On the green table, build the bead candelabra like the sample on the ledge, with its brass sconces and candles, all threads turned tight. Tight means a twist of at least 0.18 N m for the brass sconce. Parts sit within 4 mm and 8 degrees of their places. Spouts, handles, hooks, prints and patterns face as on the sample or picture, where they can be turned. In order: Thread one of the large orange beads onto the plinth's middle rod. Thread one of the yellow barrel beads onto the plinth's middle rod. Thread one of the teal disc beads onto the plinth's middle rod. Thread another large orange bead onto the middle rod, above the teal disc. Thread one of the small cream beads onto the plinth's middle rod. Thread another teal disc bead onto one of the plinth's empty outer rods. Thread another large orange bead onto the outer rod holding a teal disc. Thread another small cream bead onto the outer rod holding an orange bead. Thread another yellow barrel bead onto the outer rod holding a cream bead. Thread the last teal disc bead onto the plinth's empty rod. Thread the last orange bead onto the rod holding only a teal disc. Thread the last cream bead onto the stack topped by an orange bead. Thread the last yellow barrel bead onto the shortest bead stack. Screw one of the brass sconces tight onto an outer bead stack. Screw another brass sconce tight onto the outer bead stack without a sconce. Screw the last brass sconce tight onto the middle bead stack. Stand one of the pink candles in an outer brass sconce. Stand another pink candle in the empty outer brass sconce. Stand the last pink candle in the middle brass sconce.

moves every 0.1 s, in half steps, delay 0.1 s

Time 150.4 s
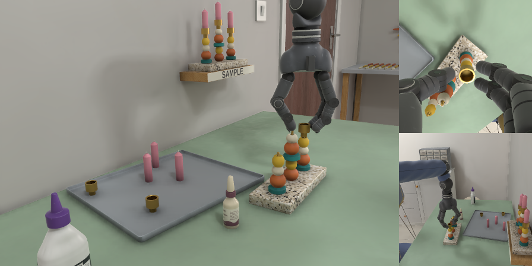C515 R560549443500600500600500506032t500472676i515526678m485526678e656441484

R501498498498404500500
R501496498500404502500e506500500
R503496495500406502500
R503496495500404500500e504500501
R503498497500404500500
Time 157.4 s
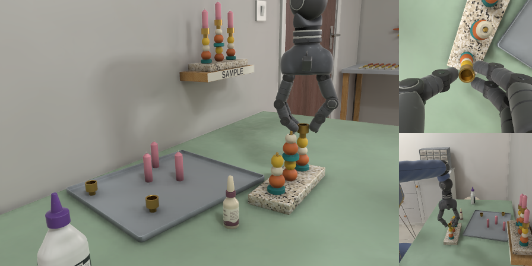C515 R560550443500600500403500525023t500476677i515522678m485521678e657440484

R502496500500404500500
R501496498500404502500i500501500e504500499
R500498498500404502500
R500496500500404500500e502498500
R500498500500404500500
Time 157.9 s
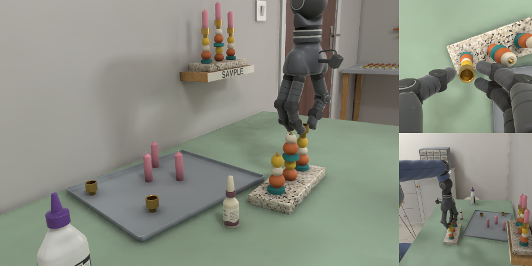C515 R560550444500600500426500433032t500472677i515526678m485527678e657439483

R500498498500404500500e502498500
R500498498500406500500
R500496498500404500500e502496500
R500496498500404500500
R500496498500404500500e500498500
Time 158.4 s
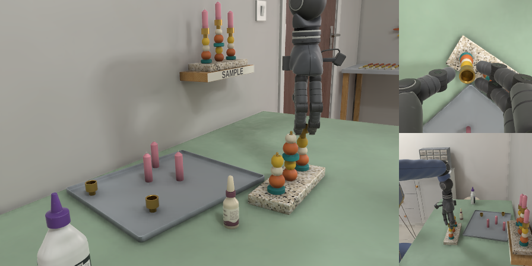C515 R560550444500600500498500400032t500472677i515526678m485527678e657437483

R500498498500406500500
R499496496498406500500e502498500
R499496496498404500500
R499496496500404502500e501496498
R499498496500404502500
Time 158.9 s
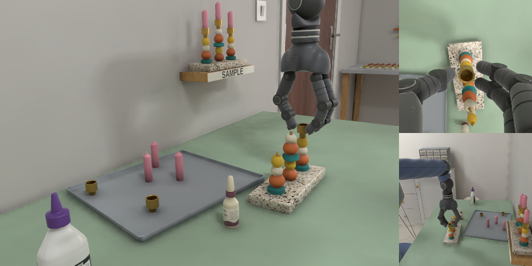C515 R560550443500600500576500436032t500472677i515526678m485527678e656436483

R499496496500404500500e498496499
R501498496500404500500
R501498496500404500500e504498501
R503498497498404500500
R501496498498404500500e504496499
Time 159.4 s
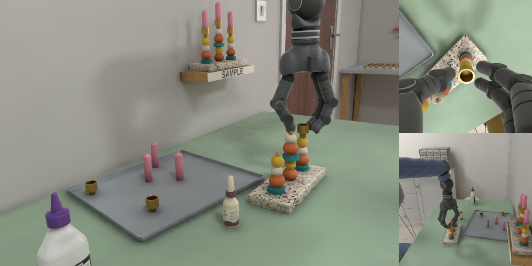C515 R560550443500600500596500529032t500472677i515526678m485527678e655434482

R501496496500406502500
R501496496500404502500e501496498
R503498495500404500500
R501496498500404500500e504498499
R501496498500404500500
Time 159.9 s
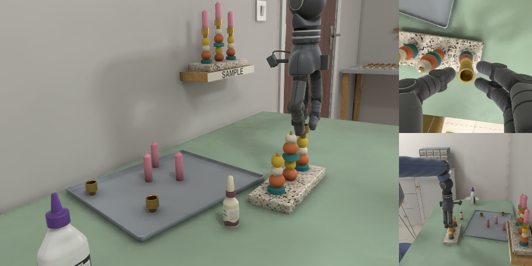C515 R560550443500600500545500589032t500472677i515526678m485527678e655432481

R503496497498404500500e504498499
R503496497498410500500
R501496498500436500500e506514507
R501498498500460500500
R500498500500472500500
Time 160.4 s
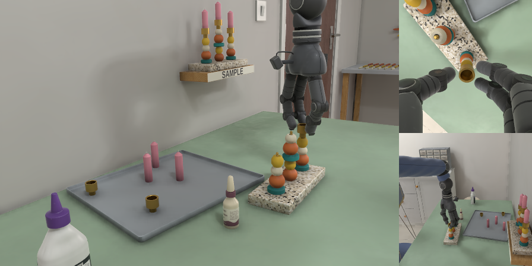C515 R560550443500600500470500595032t500472677i515526678m485527678e656432481

R500498498500476500500e500494498
R500498494500476500500e493452481
R501496496502484501500e495446479
R501494498
R502496500500500500500
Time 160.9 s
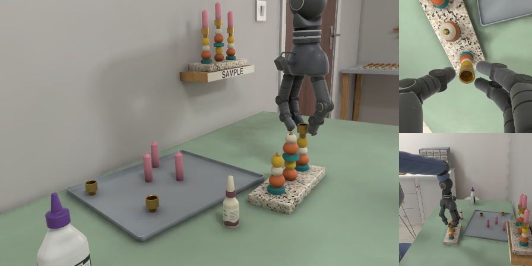C515 R560550442500600501454499589032t500472677i515526678m485527678e654425478

R502498500
Rt500504500i500497500m500497500
R501498498500502500500t500506500i500495500m500490500
R500498500500504500500t500506500m500495500e509522510
R500498500500506500500t500506500i500495500m500495500e510532514
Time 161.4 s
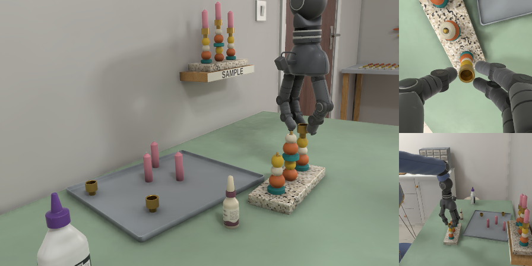C515 R560550443500600500455500589024t500476677i515523678m485522678e654424478

R502498500500508500500t500505500i500495500m500496500e509530512
R500498500500516500500t500501499i500495500e510534514
R500498498500528500500t500503498i500499499m500499499e508540515
R500498498500552500500t500506497i500498498m500498498
R500498498502578500500i500499499
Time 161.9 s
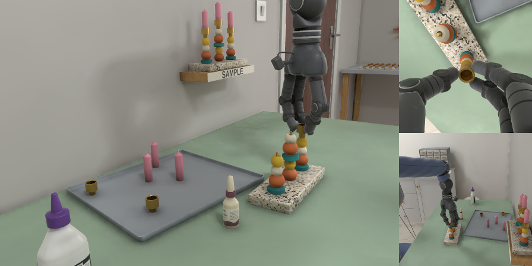C515 R560550443500600499479501598017t500479677i515519678m485518678e656433482

R500496498502592500500
R499496496500596500500i500497500m500498500e503510503
R500496498500596500500i500496499
R500496500502594500500e503508503
R502498500502596500500t500506498m500497499
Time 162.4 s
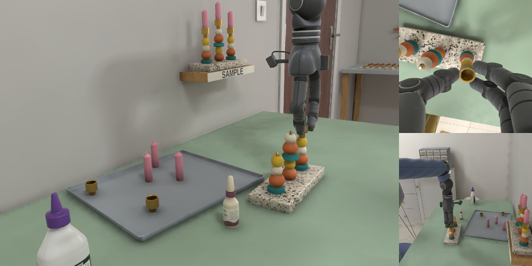C515 R560550443500600500555500584017t500480676i515520678m485518678e656435482

R501496498500594500500e502508501
R501496498500596500500
R500496500502594500500
R500496500502594500500e503508503
R500496500500596500500
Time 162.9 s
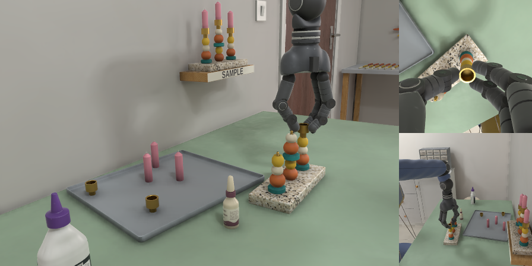C515 R560550444500600500600500501016t500480676i515520678m485517677e656437483

R502496500500596500500e507508502
R502496500500594500500
R501496498502596500500e500508502
R501496498502596500500
R503496497500596500500e504508501
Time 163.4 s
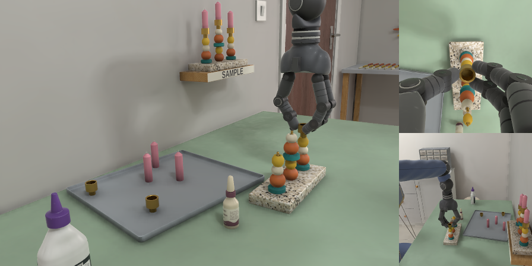C515 R560550444500600500563500423016t500480676i515520678m485517677e656439483

R504496499500596500500
R503496497500594500500
R503496497500596500500e502508501
R501496498502596500500
R501496498501594498500
